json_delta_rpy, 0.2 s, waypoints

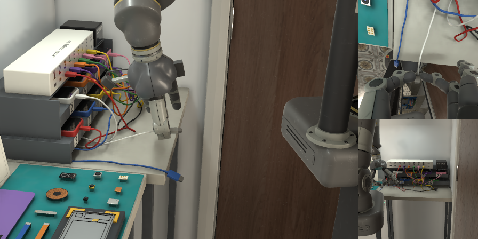R 147 436 923, 13 -24 -96, 98 -10 16, 8, tips 0 -17 159, 30 102 173, 0 14 161, -30 99 175. Base. Camera -944 607 1415, 90 -17 -39, -17 -99 4

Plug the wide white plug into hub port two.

{"arm": {"position": {"x": 4.5, "y": -7.0, "z": 29.7}, "rotation": {"roll": -1.7, "pitch": -3.4, "yaw": 15.0}, "grip": 0.00, "thumb": {"thumb_x": 0.0, "thumb_y": 8.4, "thumb_z": -4.6}, "index": {"index_x": 0.0, "index_y": -2.4, "index_z": 1.1}, "middle": {"middle_x": 0.0, "middle_y": -12.6, "middle_z": -6.9}, "ring": {"ring_x": 0.0, "ring_y": 0.2, "ring_z": -1.1}}, "base": {"forward": 0.0, "left": 0.3, "turn_left": 0.0}}
